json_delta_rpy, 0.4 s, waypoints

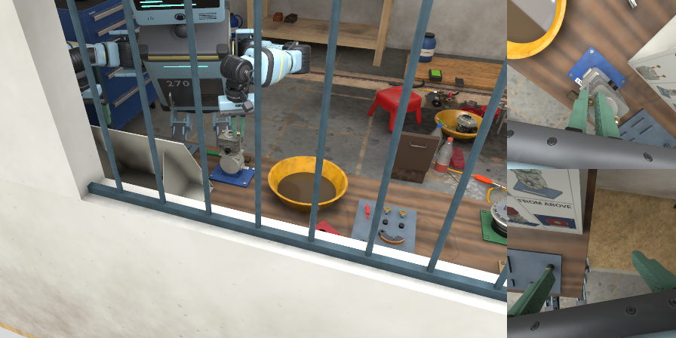R 496 -284 167, -1 -1 -100, 0 -100 1, 110. L 601 215 178, 1 0 -100, 16 -99 0, 11. Base. Camera 1686 266 846, -80 0 -60, 0 100 -1

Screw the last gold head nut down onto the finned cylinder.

{"right": {"position": {"x": -0.7, "y": 0.0, "z": 0.7}, "rotation": {"roll": 0.3, "pitch": -0.9, "yaw": 0.0}}, "left": {"position": {"x": -2.0, "y": 2.0, "z": 0.0}, "rotation": {"roll": 0.0, "pitch": 0.2, "yaw": 7.0}, "grip": 0.22}, "base": {"forward": 0.1, "left": -0.4, "turn_left": 0.0}}
